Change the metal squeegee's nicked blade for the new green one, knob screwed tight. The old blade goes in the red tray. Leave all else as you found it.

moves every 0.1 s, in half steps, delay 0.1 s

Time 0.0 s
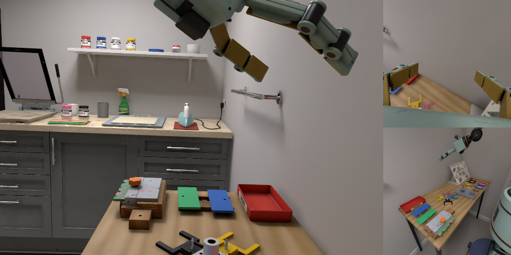C508 R544491376580551532541493409176e439337363

hold
B497500500
B489500500
B478500500
B467500500
B458500500
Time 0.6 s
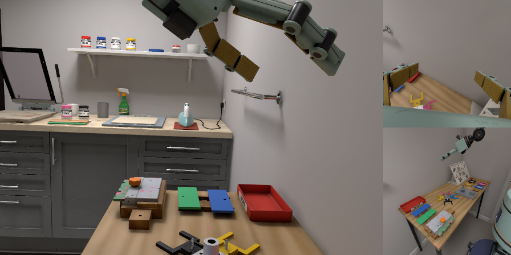C508 R538491376580551532541493409176e435337363

B451500500
B445500500
B440500500
B438500500
B438500500
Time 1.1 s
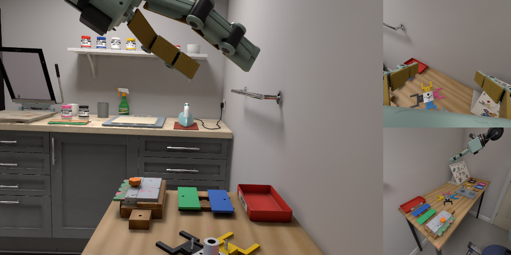C508 R509491374580551532541493409176e407337361

B440500500
B444500500
B450500499
B457500499
B465500500
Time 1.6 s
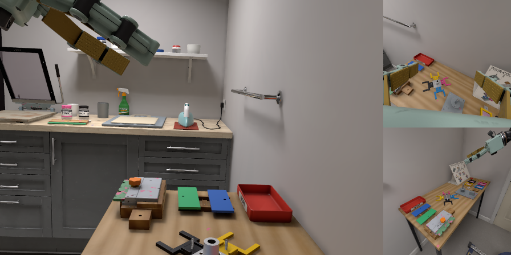C508 R478491372580551532540493409176e375337360

B475500500
B486500500
hold
hold
hold
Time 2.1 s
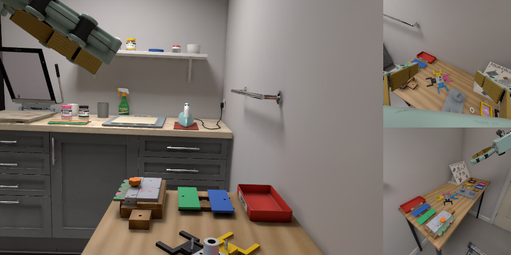C508 R468491372580551532540493409176e363337359

hold
hold
hold
R496504520504496504500
R494510544509490507493
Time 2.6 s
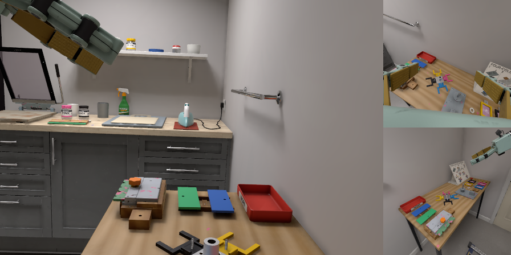C508 R469491372580551532541494409176e364337359

R494516570513486511500
R492522586514482517485
R489528601516478522500
R486532605516476524494
R483534601514476525500
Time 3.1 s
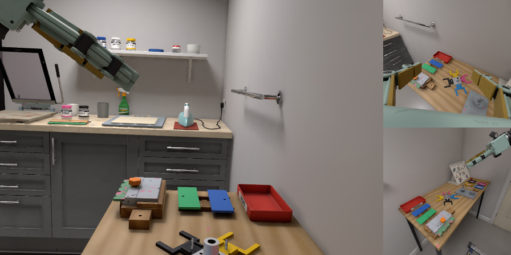C508 R466497394566557550553512416158e368338363

R477534598512478525492
R472534590508478527500
R470536584506478527493
R467536577503480528500
R467540571499482528493
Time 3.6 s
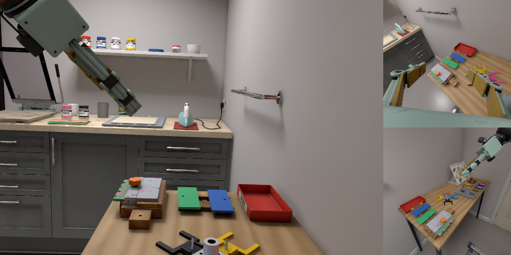C508 R459506419540565564562532428139e378342371

R466540563498484526500
R467538557496484526493
R469538551492486525500
R472540548488486523493
R472540542486488521500
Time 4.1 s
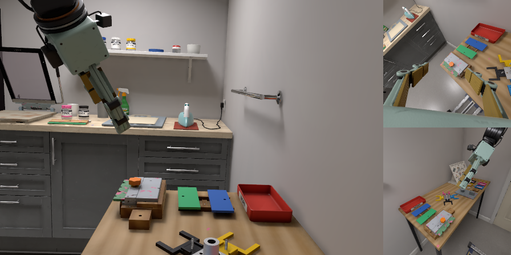C508 R451517436514575564562544435121e386347381

R475538536486490521493
R479538532484490519500
R483538529482490516493
R488538525481492514500
R492534523479494512493
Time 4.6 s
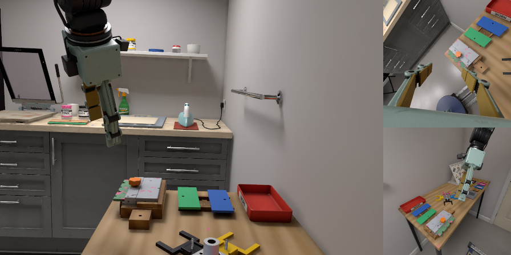C508 R445528445494585552560545434102e393352393

R496532522477494508500
R500534522477496506493
R506532523478496504500
R512530521478496502493
R516528524476498498500
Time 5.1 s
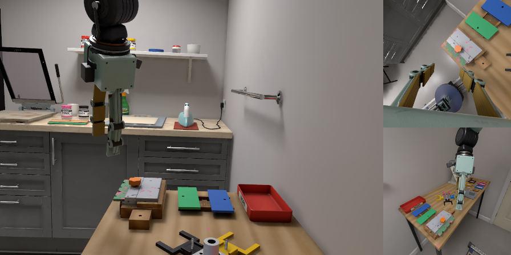C508 R445537451485593533561535429085e397357407

R522526526478498496493
R523524530478498494500
R529524531479500490493
R533522537481500488500
R533524537483500486495
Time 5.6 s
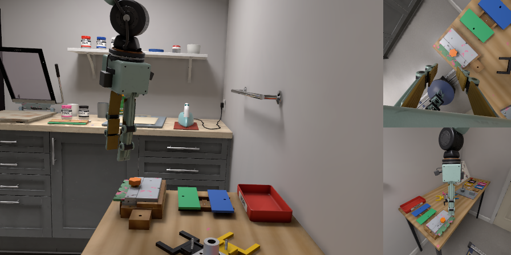C508 R452544459488598514563518424066e399363422

R535530535485500487500
R531530533487500487500
R524528520489500487500
R517524508493500489500
R508514499497500494500
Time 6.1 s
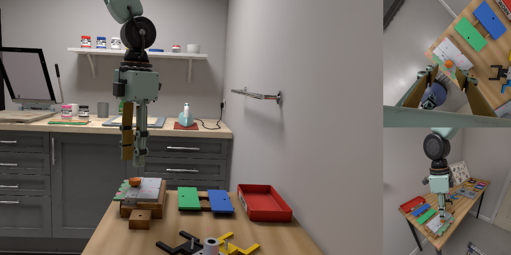C508 R460552467498600501564502423060e401370435

R502510498498502496497
hold
R498500500500500500500
hold
hold
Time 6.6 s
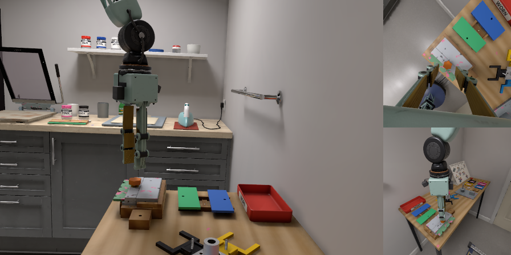C508 R461554466500600500563500423057e402371437

hold
R502506500
R502512500
R502522500
R502530500
R502538500
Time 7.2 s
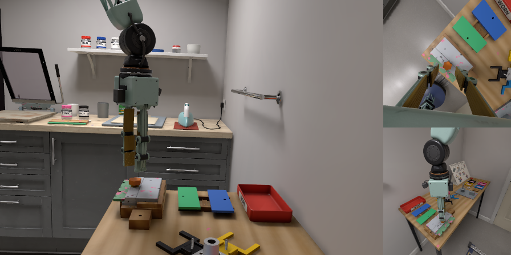C508 R461556466500600500563500423057e404373438

R502542500
R500536500
R500528500
R500518500
R500510500
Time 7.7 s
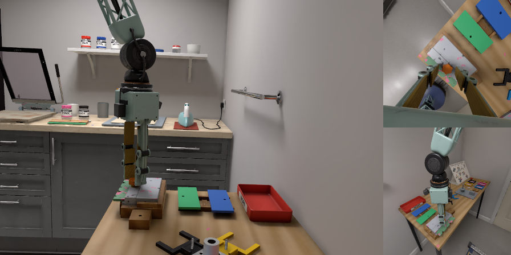C508 R461566466499600500563500423057e409379440

R500502500
hold
R500500500500500500468
hold
hold
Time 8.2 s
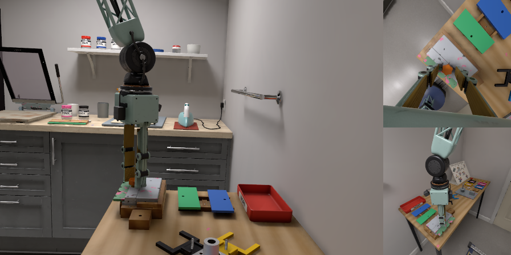C508 R461567466500600500563500423054e409380440

hold
hold
hold
hold
hold
R502500500500478498500
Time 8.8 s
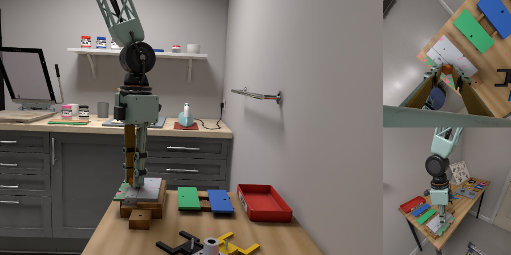C508 R461567466500600500563500423035e409380440

R502500500500454498500
R500500500500436500500
R500500500500424500500
R500500500500418500500
R500500500500418500500
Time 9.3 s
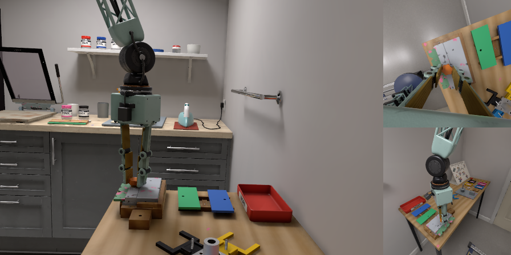C508 R461567466500600500594500465035e409380440

R500500500500420500500
R500500500500420500500
R500500500500418500500
R498500500500418500500
R498500500500420500500
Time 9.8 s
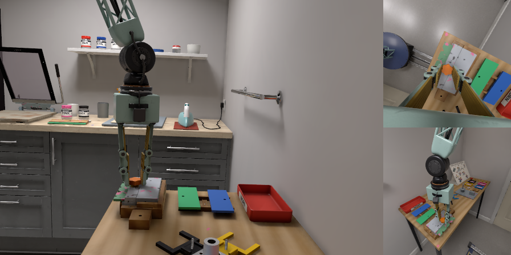C508 R461567466500600500591500542035e409380440

R498500500500420500500
R500500500500420500500
R498500500500420500500
R498500500500420500500
R498500500500418500500
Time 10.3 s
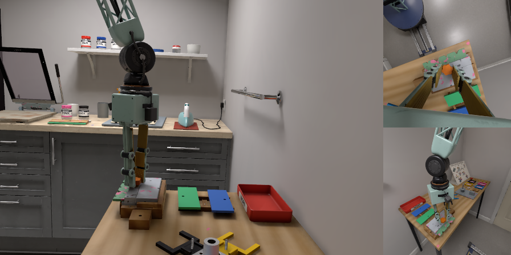C508 R461567467500600500536500593035e409380440

R498500500500418500500
R498500500500420500500
R498500498500420500500
R498500498500420500500
R498500498500418500500
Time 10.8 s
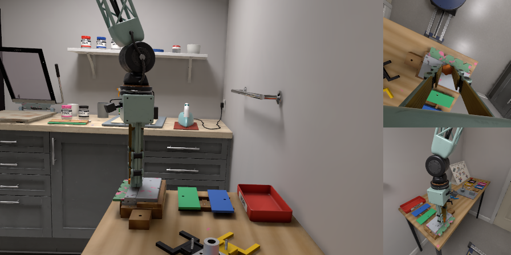C508 R461567467500600500460500591035e409380440

R498500500500418500500
R498500498500420500500
R498500498500420500500
R498500498498420500500
R498500498498420500500
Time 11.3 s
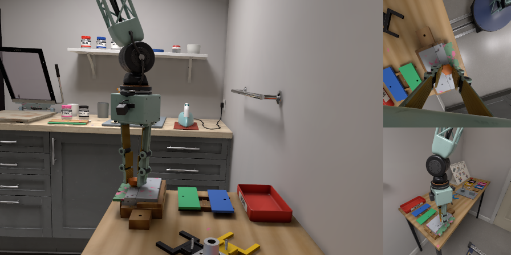C508 R461567467500600501407500537035e409380440

R500500498500420500500
R500500498500420500500
R500500498498418500500
R500500498498418500500
R500500498500420500500
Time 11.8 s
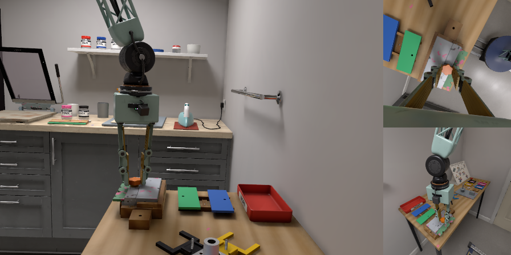C508 R461567467500600500408500460035e409380440

R502500498500420500500
R502500498498420500500
R502500498500420498500
R500500498500420498500
R500500500500418500500
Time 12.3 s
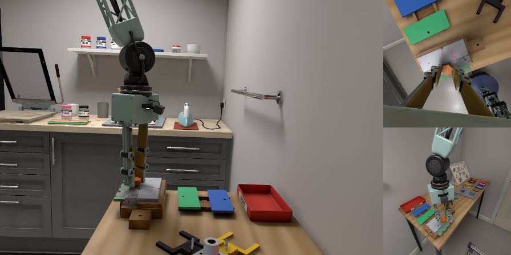C508 R461567466500600500462500408035e409380440

R502500500500420500500
R502500500500432500500
R500500500500448500500
R500500500500472498500
hold
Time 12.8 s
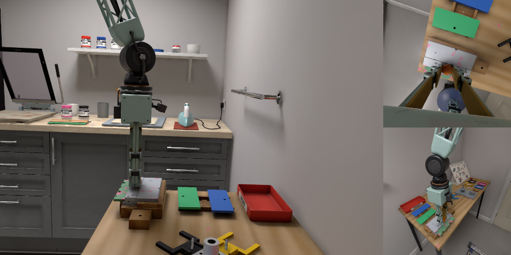C508 R461567466500600500523500403035e409380440

R500500500500498500500
hold
hold
R500500500500502500513
R500500500500508500500
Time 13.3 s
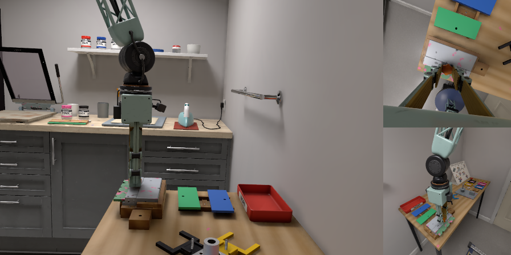C508 R461567466500600500525500403035e409380440

R500500500500526500500
R500500500500546500500
R500500500500564500500
R500500500500574500500
R500500500500578500500
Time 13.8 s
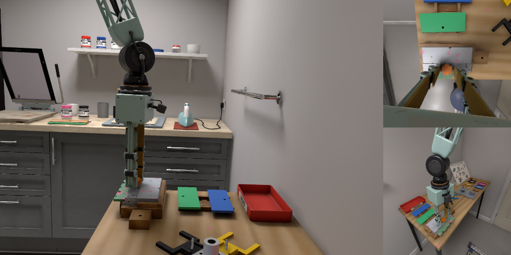C508 R461567466500600500484500401048e409380440

R500500500500580500500
R500500500500580500500
R500500500500580500500
R500500500500580500500
R500500500500580500500
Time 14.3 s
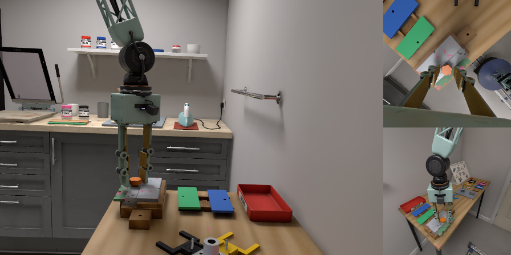C508 R461567466500600500420500440048e409380440

R500500500500580500500
R500500500500578500500
R500500500500578500500
R500500500500580500500
R500500500500580500500
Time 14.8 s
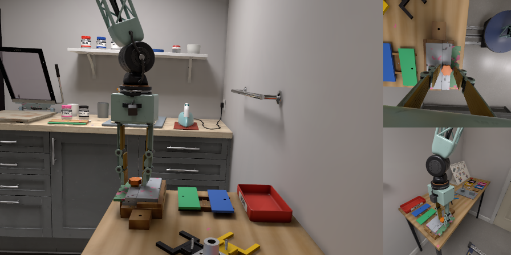C508 R461567466500600500401500512048e409380440

R500500500500580500500
R500500500500580500500
R500500500500580500500
R500500500500580500500
R500500500500580500500
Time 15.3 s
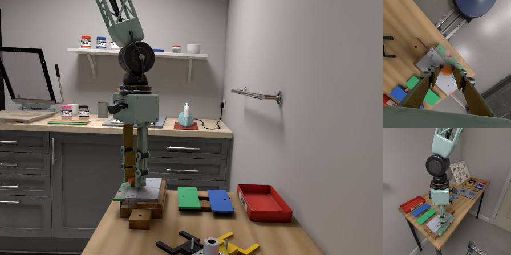C508 R461567466500600500438500578048e409380440

R500500500500578500500
R502500500500578500500
R502500500502580500500
R500500500502580500500
R498498500500580500500
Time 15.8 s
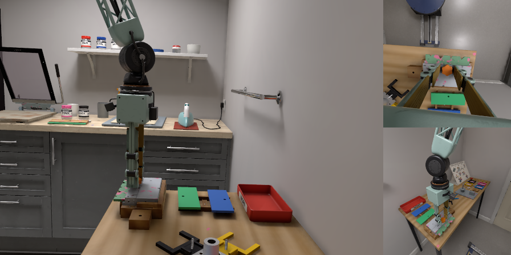C508 R461567466500600500510500600049e409380440

R500500500500580500500
R500500500500578500500
R500500500500578500500
R500500502500580500500
R500500500500580500500
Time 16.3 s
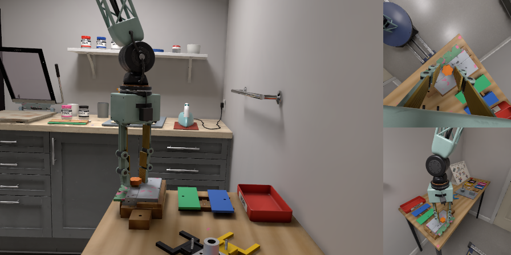C508 R461567467500600500576500565048e409380440

R500500500500580500500
R500500500500580500500
R500500500500580500500
R500500500500580500500
R500500500500580500500
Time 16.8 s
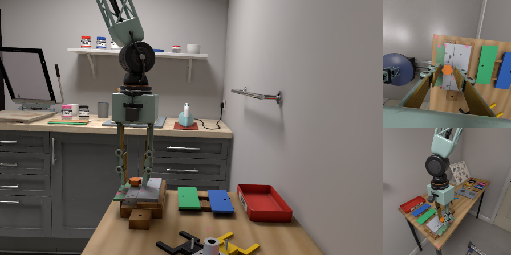C508 R461567466500600500600500493048e409380440

R500500500500578500500
R500500500500578500500
R500500500500570500500
R500500500500556500477
R500500500500534500500
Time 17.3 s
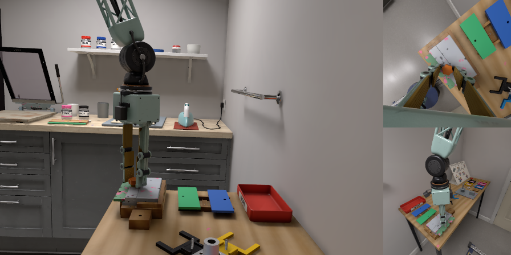C508 R461567466500600500571500429048e409380440

hold
R500500500500484500500
R500500500500458500500
R500500500500438500500
R500500500500426500500
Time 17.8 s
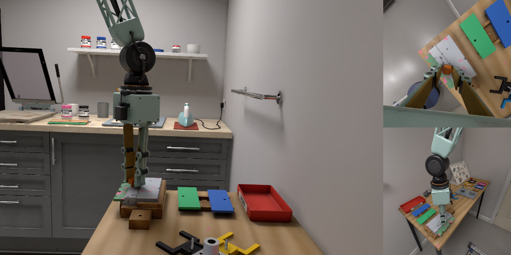C508 R461567466500600500578500438035e409380440

R500500500500420500500
R500500500500418500500
R500500500500420500500
R500500500500420500500
R500500500500418500500
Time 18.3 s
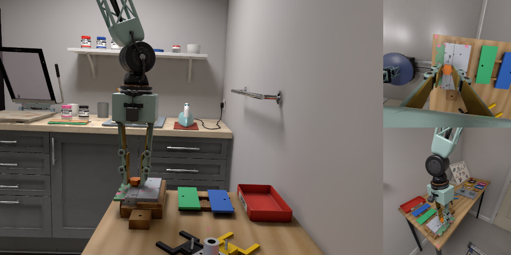C508 R461567466500600500600500509035e409380440

R500500500500420500500
R498500500500420500500
R498500500500420500500
R500500500500420500500
R500500500500418500500
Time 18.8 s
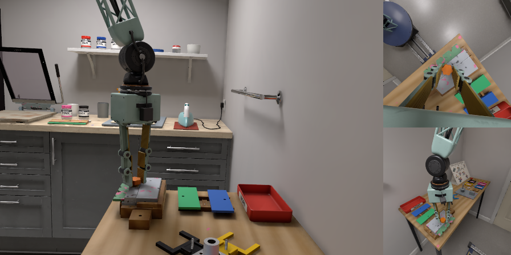C508 R461567466500600500564500576035e409380440

R498500500500418500500
R498500500500420500500
R498500500500420500500
R498500500500420500500
R498500498500420500500
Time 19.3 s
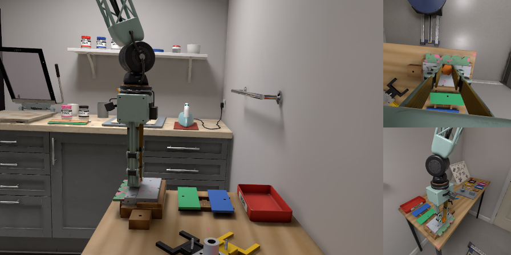C508 R461567467500600500492500600035e409380440

R498500498500420500500
R498500498500418500500
R498500500500418500500
R498500500500420500500
R498500500500420500500
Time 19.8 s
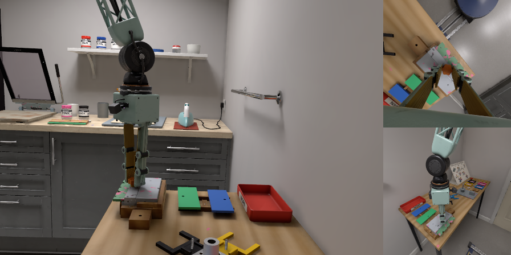C508 R461567467500600500424500565035e409380440

R500500498498420500500
R500500498498420500500
R500500498500420500500
R500500498500418500500
R500500498498418500500
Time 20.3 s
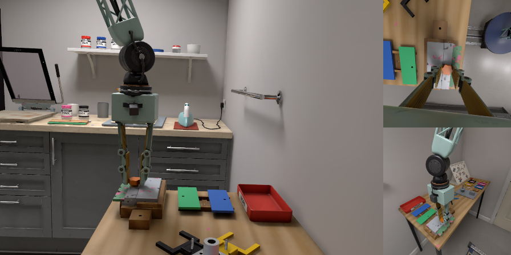C508 R461567467500600501400500494035e409380440

R500500498498420500500
R500500498500420500500
R500500498500420500500
R502500498500420500500
R502500498500418500500
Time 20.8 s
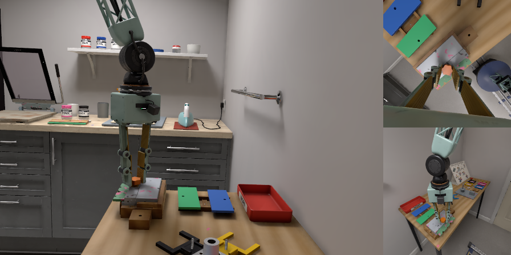C508 R461567467500600500434500425035e409380440

R502500498500418498500
R500500500500420498500
R502500500500422500500
R502500500500432500500
R500500500500446500500
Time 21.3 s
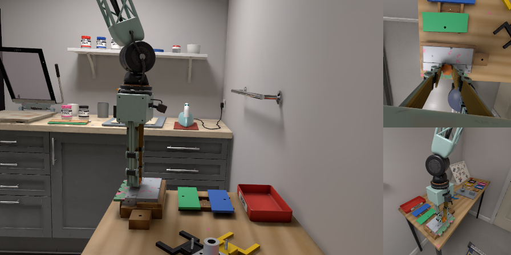C508 R461567466500600500504500400035e409380440

R500500500500468500500
R500500500500488500500
hold
hold
R500500500500502500513
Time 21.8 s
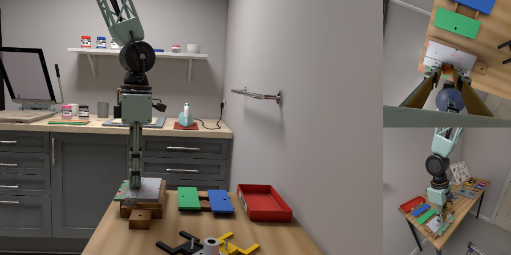C508 R461567466500600500524500403035e409380440

R500500500500508500500
R500500500500526500500
R500500500500546500500
R500500500500564500500
R500500500500574500500
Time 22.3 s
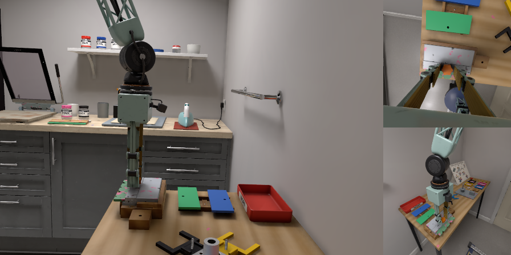C508 R461567466500600500498500400048e409380440

R500500500500578500500
R500500500500580500500
R500500500500580500500
R500500500500580500500
R500500500500580500500
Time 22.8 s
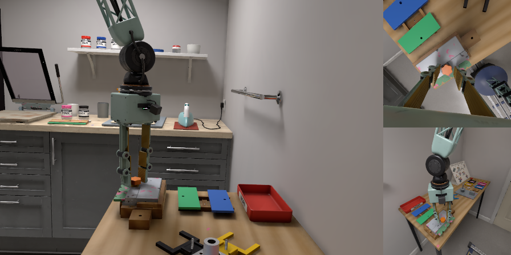C508 R461567466500600500430500429048e409380440

R500500500500580500500
R500500500500578500500
R500500500500578500500
R500500500500580500500
R500500500500580500500
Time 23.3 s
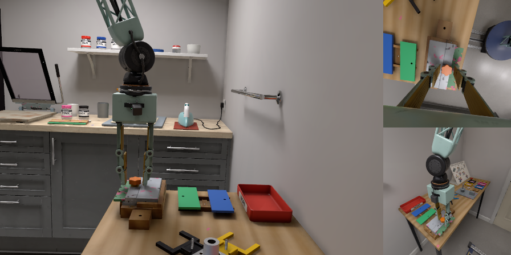C508 R461567466500600500400500498048e409380440

R500500500500580500500
R500500500500580500500
R500500500500578500500
R500500500500578500500
R500500500500580500500
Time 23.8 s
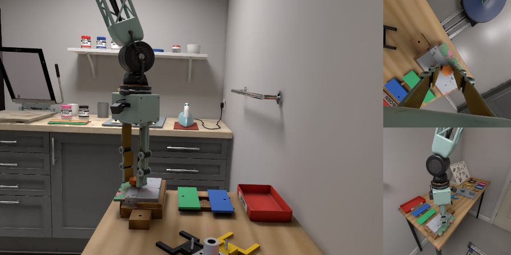C508 R461567466500600500426500568048e409380440

R500500500500580502500
R500500500500580502500
R502500500500580500500
R500500500500578500500
R500500500500578500500
